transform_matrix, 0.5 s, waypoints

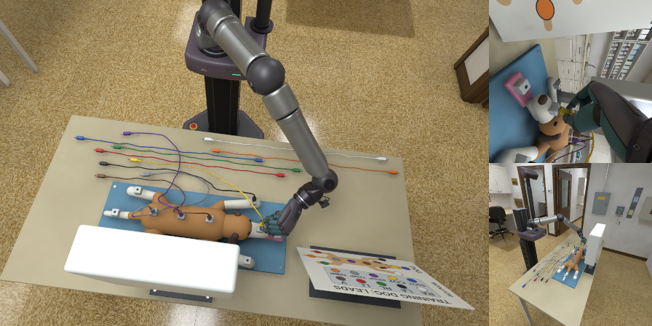R 660 244 120, 5 -81 -59, 100 0 8, 0, tips 16 37 124, 16 58 126, 6 45 63, -10 43 56, -22 41 51. Base. Camera 920 159 1079, -44 0 -90, -12 99 5
matrix: 0.061 0.997 0.049 0.660 0.588 0.003 -0.809 0.244 -0.806 0.078 -0.586 0.120; gripper: 0.000; thumb: 0.016 0.037 0.124; index: 0.016 0.058 0.126; middle: 0.006 0.045 0.063; ring: -0.010 0.043 0.056; little: -0.022 0.041 0.051
base: 0.000 0.000 0.000

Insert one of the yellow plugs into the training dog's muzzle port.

matrix: 0.053 0.998 0.042 0.656 0.589 0.002 -0.808 0.242 -0.806 0.068 -0.588 0.107; thumb: 0.020 0.070 0.106; index: 0.023 0.024 0.107; middle: 0.006 0.045 0.064; little: -0.021 0.041 0.051
